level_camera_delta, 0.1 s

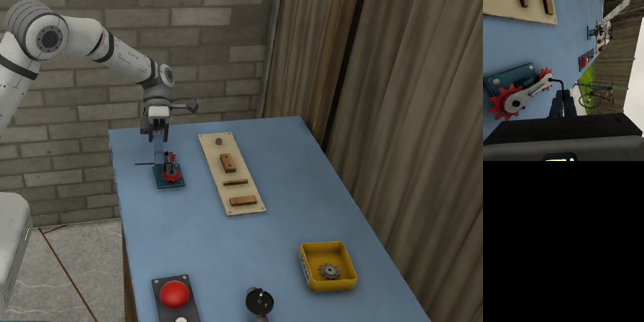R -109 832 1037, 13 50 -85, 8 -86 -50, 3. Camera 910, 7 61 79, 99 -11 0

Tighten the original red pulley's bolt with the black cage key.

R500500504500519500497
